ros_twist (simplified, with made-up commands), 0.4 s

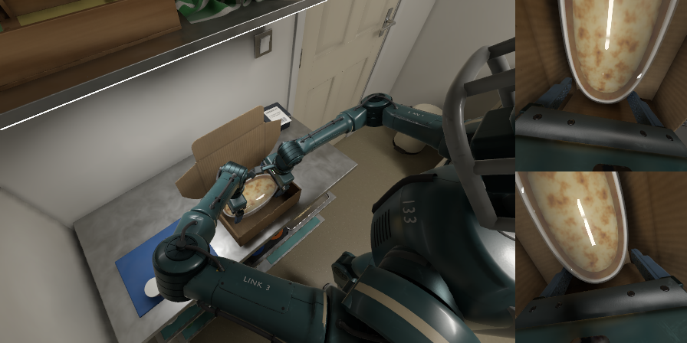R 492 -19 46, 30 10 -95, 94 -19 28, 104. L 514 156 58, 15 9 -98, -96 25 -13, 102. Base. Camera 166 344 788, 43 -40 -81, -70 -71 -2

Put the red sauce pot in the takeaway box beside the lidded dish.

right_twist: {linear: {x: -0.046, y: -0.057, z: 0.203}, angular: {x: 0.10, y: 0.07, z: -0.02}}
right_gripper: {position: 0.081}
left_twist: {linear: {x: -0.049, y: 0.105, z: 0.169}, angular: {x: -0.02, y: 0.07, z: 0.68}}
left_gripper: {position: 0.094}
cmd_vel: {linear: {x: 0.000, y: 0.000}, angular: {z: 0.000}}
